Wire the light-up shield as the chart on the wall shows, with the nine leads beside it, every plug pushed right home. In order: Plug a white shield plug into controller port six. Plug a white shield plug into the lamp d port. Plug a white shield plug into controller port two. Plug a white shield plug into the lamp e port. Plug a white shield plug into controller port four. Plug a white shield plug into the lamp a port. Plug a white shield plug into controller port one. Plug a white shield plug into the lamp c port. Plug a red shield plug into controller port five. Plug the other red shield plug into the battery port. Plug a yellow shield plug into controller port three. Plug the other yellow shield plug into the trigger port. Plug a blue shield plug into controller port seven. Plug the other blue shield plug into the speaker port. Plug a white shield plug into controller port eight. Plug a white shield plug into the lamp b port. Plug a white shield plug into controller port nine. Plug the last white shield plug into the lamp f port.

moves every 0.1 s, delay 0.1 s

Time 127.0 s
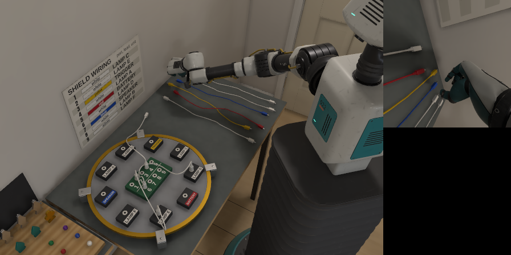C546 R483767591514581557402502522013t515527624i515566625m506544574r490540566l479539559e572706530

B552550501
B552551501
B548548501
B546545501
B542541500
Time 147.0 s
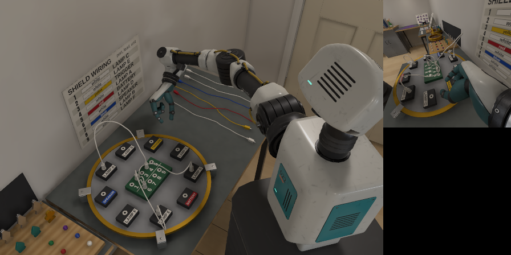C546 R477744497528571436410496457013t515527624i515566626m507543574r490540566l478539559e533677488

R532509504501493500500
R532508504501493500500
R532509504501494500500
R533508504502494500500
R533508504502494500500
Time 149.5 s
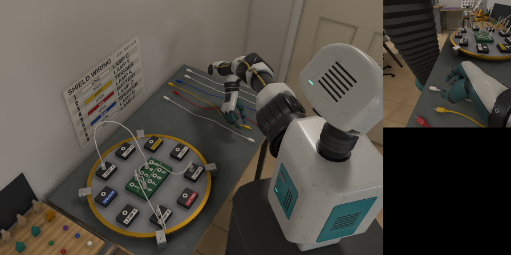C546 R552766512549579462439500420013t515527624i515566626m507543574r490540566l478539559e552682490

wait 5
R499496495
R498495494
hold
R499496495
hold
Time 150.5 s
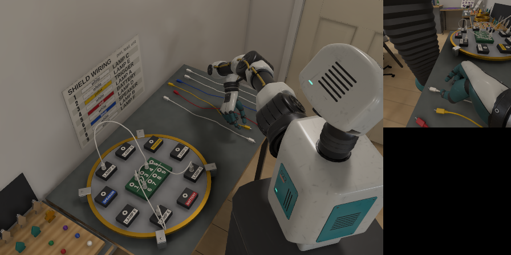C546 R551766511549579463439500420013t515527624i515566626m507543574r490540566l478539559e552681490

hold
R502499495
R504502494500499500500
R508508491
R511513489500499500500
R514517486501498500500
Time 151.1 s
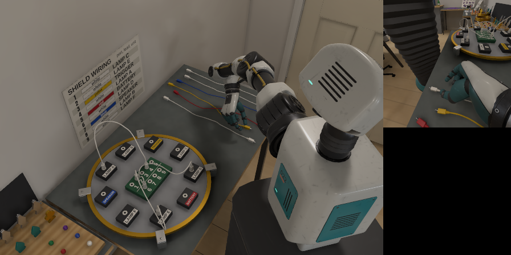C546 R553768510549579463440499420013t515527624i515566626m507543574r490540566l478539559e553682490

R515518486
R513517487
R511515489500499500500
R507512492
R504509494
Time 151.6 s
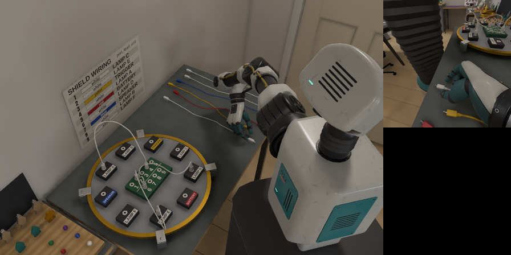C546 R559777506550579464442500419013t515527624i515566626m507543574r490540566l478539559e557687488

R502506495
R501502496
R500500496
hold
hold
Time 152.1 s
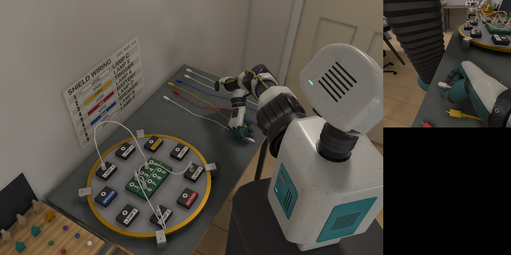C546 R560781505550579464442500418013t516527624i515566626m507543574r490540566l478539559e557691486

Ri500501500
hold
Rt499504500i500495500
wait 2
Rt499504500i500493500
hold
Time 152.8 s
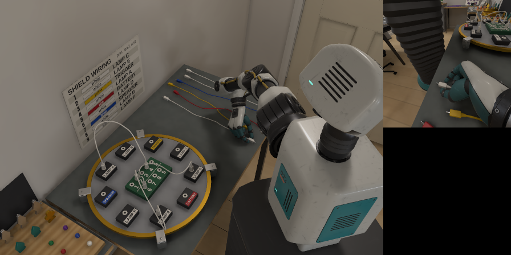C546 R560781505550579464442500418008t516530624i515563626m507543574r490540566l478539559e557692486

Rt499504500i500494500
R500498497t499504500i501492499
Rt499504500i501492499
Rt500504499i501493498
Rt501513495i503485494m500500498r500501498l500501498
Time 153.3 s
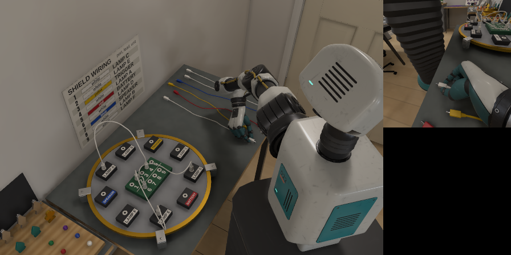C546 R560781505550579464442500418002t516533625i516557627m507543574r490540566l478539559e557692486

Rt502523491i505477489m500500497r500500497l501500497
Rt502526489i505475487m500500497l501501497
Ri505475488m500500497r500500497l501501498
Rm500500497r500500497l501500498
Rm500500497l500500498
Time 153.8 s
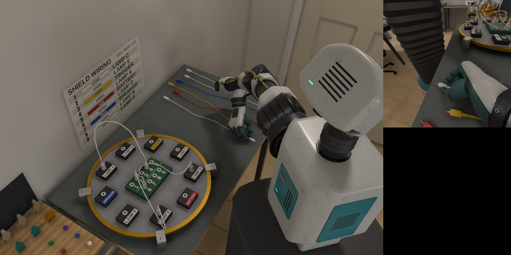C546 R560781505550579464442500418000t516534624i516555625m507544571r490540563l479540556e557691486

Rm500500497r500500497l500500498
hold
Rm500500497r500501497l500501498
R499495497
R499492498
R497486500501500499500t501522492i504478490m500501498r499501498l500501498
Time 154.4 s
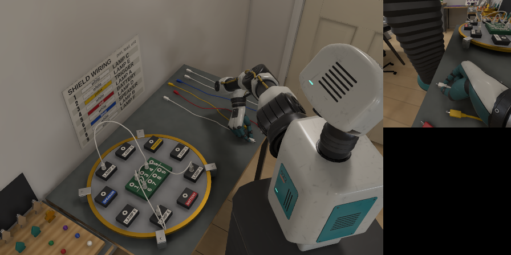C546 R560781505550579464442500419000t516535624i516555626m507544565r491541558l479541553e558691486

R493482500t501514495i503485494m500501498
R484481500502499498500t501511497i502488496m500501498
R473484498503499496500r500502499
R460488499505499494500
R449491499507500493500
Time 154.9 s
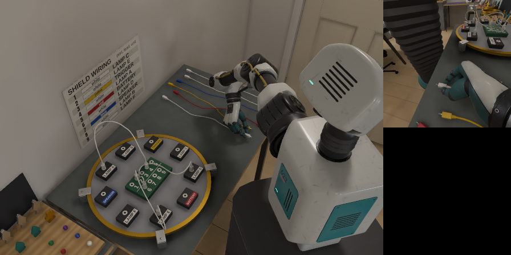C546 R554775506553578467443504418002t515534624i516556626m507545563r490542556l478542551e555683489

R440493500509501492500
R436492500511502491500
R434489500513503492500
R435486499515504492500t502515495i502485494
R436482497516505493500t503517494i503483493
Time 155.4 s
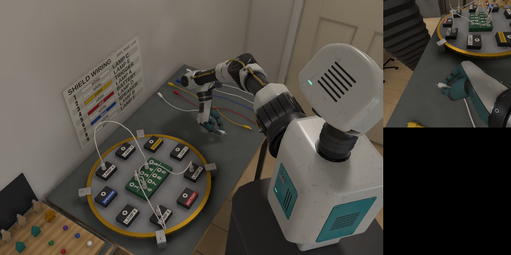C546 R526772508563574478443525422002t515534624i516556626m507545563r490543556l478542551e545682489

R437480495516507493500t502512496i502488495
R438477493517508494500i502488496
R441477490518509494500t502513496i501487495
R444476488519508495500t502516495i502484494
R447477486520508496500t502513496i502486495
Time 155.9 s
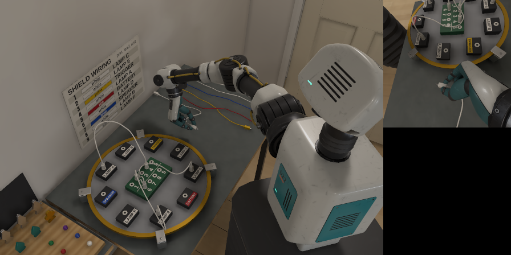C546 R497763507569571490439550439001t516534624i516556626m507545563r490543556l478542551e537682487

R450478485520507498500t502516495i503484494
R453480484521507500500t502513496i503486495
R456482484521506502500t502515495i503484494
R458483483522505503500t502513496i502486495
R461483483521504505500t502515495i502483494
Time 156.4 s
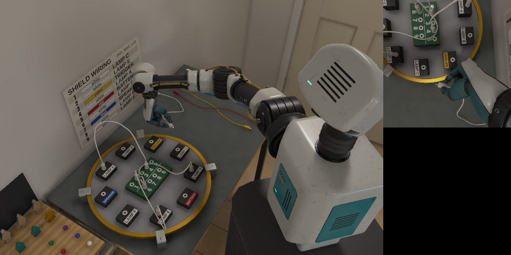C546 R474754501570571505434567465001t516535624i517556626m507545563r490543556l478542551e530689483

R462482482521503506500t502518494i502481492
R464481482521503508500t503520492i503478490
R466480481520503508500t503523491i504477489
R468479480520504509500t503525489i505475488
R470478478520505509500
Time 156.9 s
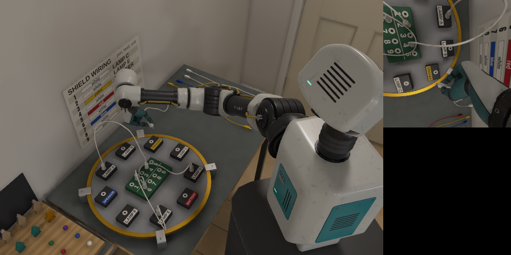C546 R456746494563574525426566492001t516535624i516555626m507545563r490543556l478542551e522700473

R474477476520506509500
R477476473519506509500t503524490
R481476471518507509500
R484476469518508509500
R488478466518510508500
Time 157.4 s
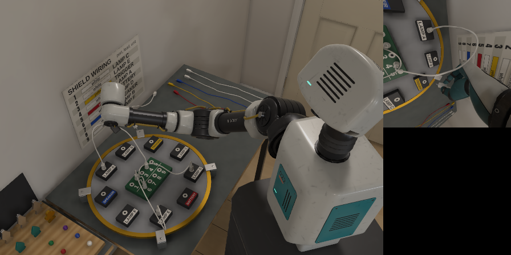C546 R444736483555573540417553518000t516535624i516555626m507545563r490543556l478542551e512711457

R491480464518510508500
R495483461517511507500
R499487458517512507500
R503492455517512507500
R506498453517512507500
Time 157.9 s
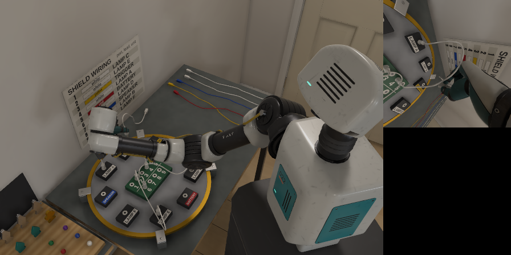C546 R440728466555568550417534545000t516535624i516555626m507545563r490543556l478542551e505719434

R508504450518511507500t502525490i505473487
R509510450518510507500
R509518452516508507500
R509525459514506506500
R507534468510503505500
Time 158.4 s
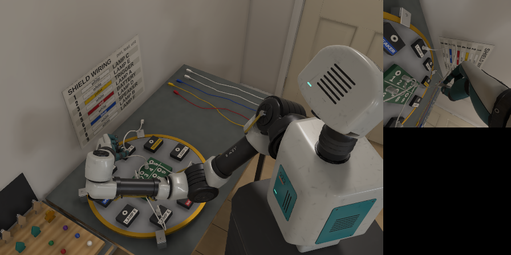C546 R443732444555560558424509564000t516535624i517555626m507545563r490543556l478542551e508725409

R505540478507501503500
R503544488504500502500
R503543495t502522492i504476489
R503536499t501514496i502483494
R502527499t501512497i502487495
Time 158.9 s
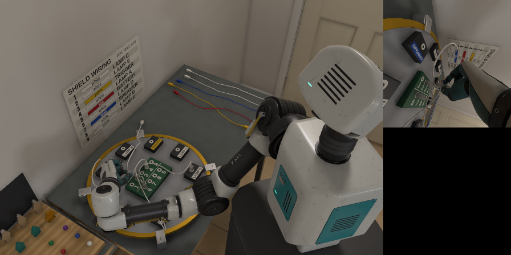C546 R445751436554557562425500566001t515535624i516555626m507545563r490543556l478542551e514729401

R502517499
R501508499t501513496
R501502499
hold
hold
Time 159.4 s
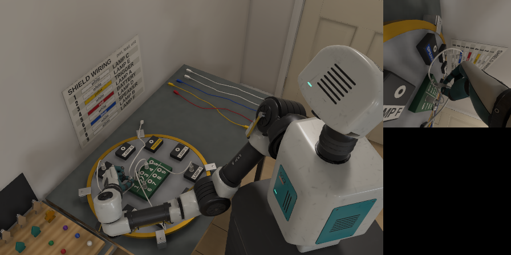C546 R445758436554557562424500566002t515534625i517555626m507545563r490543556l478542551e515730401

R501498500
hold
hold
hold
hold
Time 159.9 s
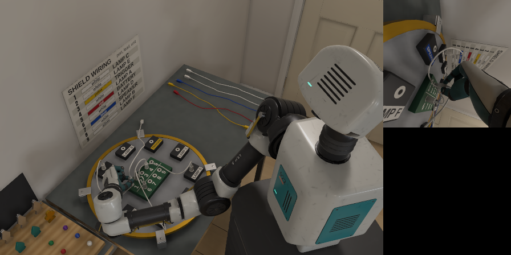C546 R445758436554557562424500566002t515534625i517555626m507545563r490543556l478542551e515730401

hold
R502498500
R503499501
R503500502
hold
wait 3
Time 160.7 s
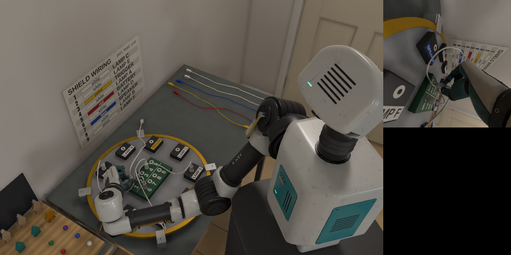C546 R445758437554557562424500566002t515534625i517555626m507545563r490543556l478542551e516730401

R501499499500500502500
R500501500500500503500
R500504500500500504500
R500506501500500505500
R501507500
R501506500
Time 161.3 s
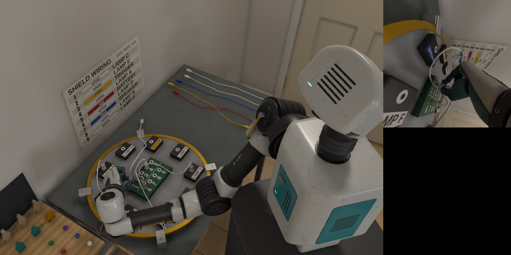C546 R445760437551560562425496566002t515534625i517555626m507545563r490543556l478542551e517731402

R501505499
R502505499t503515495i502486495
R503505499t503517494i502483493
R503504499t504519493i503480492
Rt504521492i504478490
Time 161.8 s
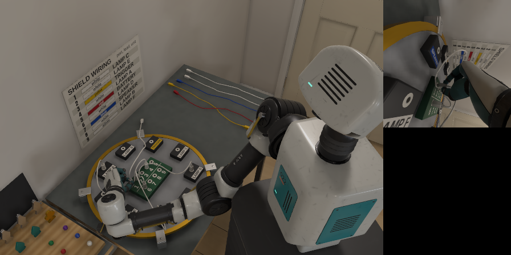C546 R444762437550560562425495565001t514535624i516556626m507545563r490543556l478542551e517731402

R503503499t505523491i505475489
Rt505525490i504472487
hold
Rt506525490
hold
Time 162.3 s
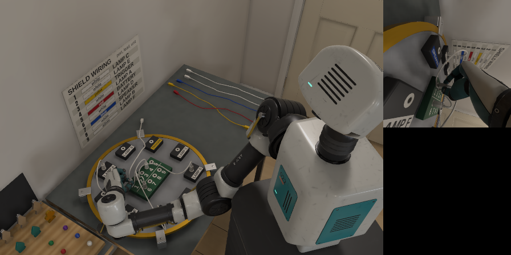C546 R444763437550560562425495565000t514536624i516556626m507545563r490543556l478542551e517731402

hold
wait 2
R504503499
R504505498
R505506498
R506507498
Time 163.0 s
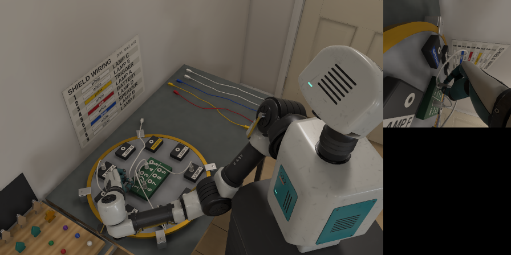C546 R444763437550560562425495565000t514536624i516556626m507545563r490543556l478542551e517731401

R506508500
R506509501
R504509501
R503508501t508524490i505472487
R502506500
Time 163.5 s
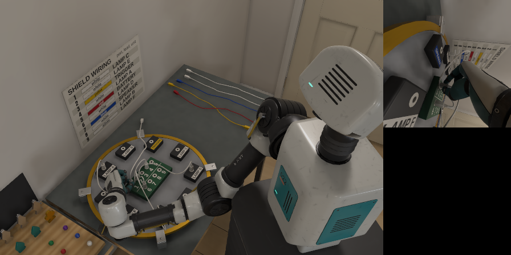C546 R445764437550560562425495565000t513536624i516557626m507545563r490543556l478542551e518731402

R501505498
R501506497
R502506496
R503506496
R505506497
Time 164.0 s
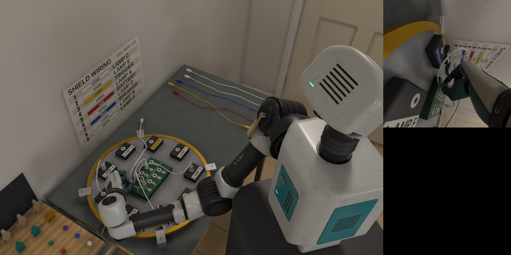C546 R445765437550560562425495566000t513536624i516557627m507545563r490543556l478542551e517731401

Rt509523490i505472487
R506507499
R505507500
R504507501
R503507500
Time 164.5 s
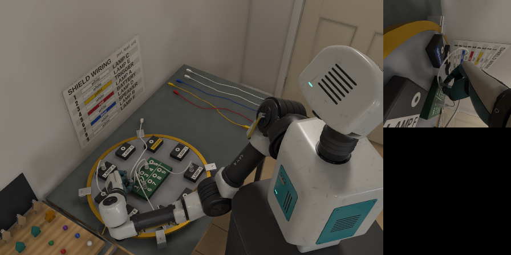C546 R445765437550560563425494565000t513537623i516557627m507545563r490543556l478542551e518731401

R503507499
R503507498
Rt510523490
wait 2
R502503499t505512496i502485495
R501500499t499500500i500499500
R501499499t500498500i500502500
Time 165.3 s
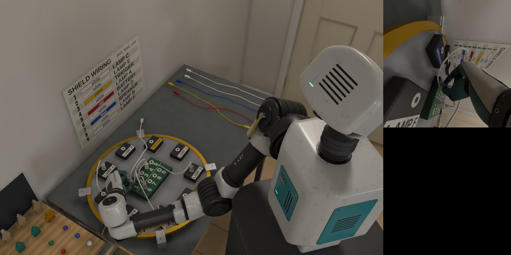C546 R445765437550560562425495565000t513537623i516557627m507545563r490543556l478542551e518731401

Rt500496500i499504500
Rt502492500i499509499m500500502r500499502l500499501
R502497499t502491500i499509498m500497504r500496503l501497503
Rt502496501i500504499m500500505r500499505l501498505
R501497499t501500501m500498506r500499504
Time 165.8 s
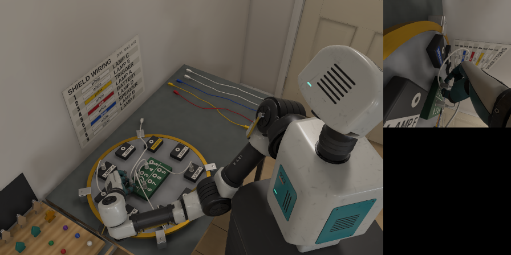C546 R445765437550560562425496566011t513529624i515565626m507544565r490542557l478541552e518731401

R500496498500500501500i500498500m499500507r500500507l500500502
R499494497501500502500r500499505l500500503
R498488496t501501500m500501503
R497482496m500501502r500500502l500500503
R497471495
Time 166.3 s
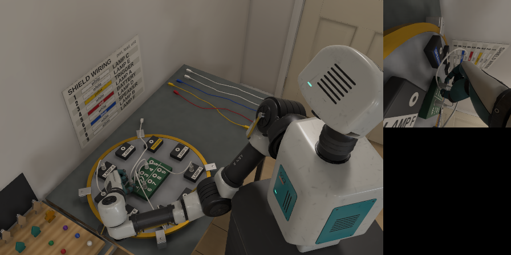C546 R445763436550561562425494565011t514528625i515566625m506543573r490540565l479539557e518731401

R497462495
R498452496
R500447499
R502445501
R505447503
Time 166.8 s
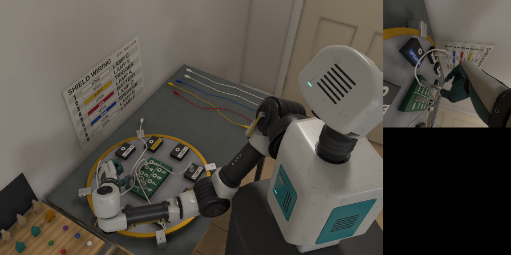C546 R443746435549561562425494565011t515529624i515566625m506544574r490540566l478539559e515729400

R509453508499497500500
R514460516498495501500
R520472527498491502500
R524480537498489504500t500499500
R525488546498486505500
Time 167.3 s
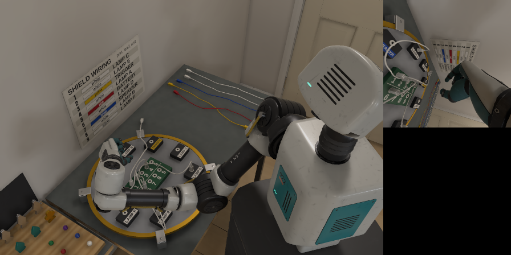C546 R447726440545563564421494561011t515529624i515566625m506544574r490540566l478539559e515730404

R521492551498484505500
R513498552498483504500
R505502550498484503500i500501500
R498507549498486501500
R494511549497488498500
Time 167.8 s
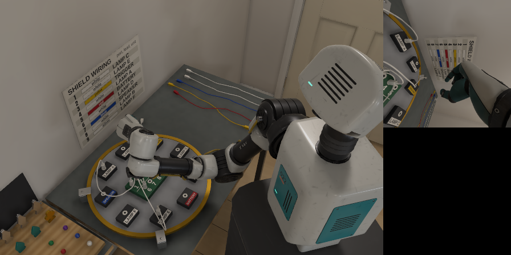C546 R454724464523568570409491540012t515528624i515566625m506544574r490540566l478539559e530733436

R491516550496489495500
R491520552496490494500t500499500
R491523553495491493500
R491525553495492493500
R489525553494492494500
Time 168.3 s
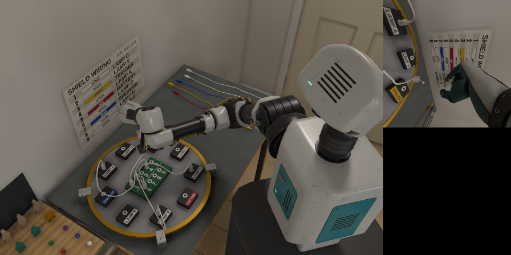C546 R450733488516570569403499524013t515527624i515566625m506544574r490540566l478539559e541708474

R488526552494491497500
R489527550495491500500
R491530549496491502500
R495534546497492504500
R499537540498493505500
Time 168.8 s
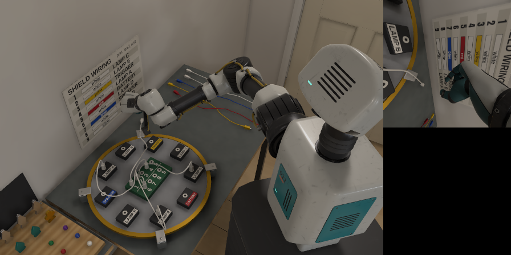C546 R445746512511575566401506510013t515527624i515567625m506544574r490540566l478539559e541685487

R504539530499494505500
R505537519
R505529508500497502500
R503519502
R502509499
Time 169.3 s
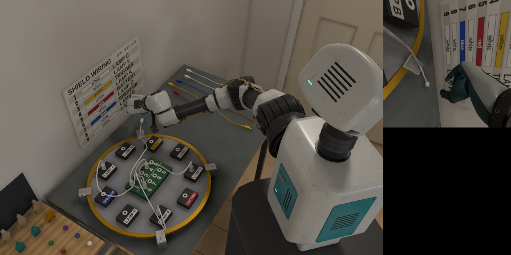C546 R446763526502577564400500503013t515527624i515567625m506544574r490540566l478539559e544700481

hold
hold
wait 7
R500498498
hold
hold
